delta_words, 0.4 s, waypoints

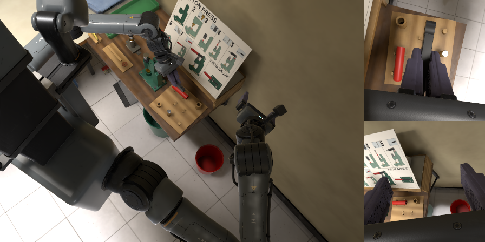R 262 822 373, 32 59 74, 80 26 -55, 94. L 2 1088 606, 34 87 -36, -73 1 -69, 11. Base. Camera 1310, 2 93 36, 100 -3 0

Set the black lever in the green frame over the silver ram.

R right 0 L left 67 up 35 away 74 ccw 3 close 11 B500499500
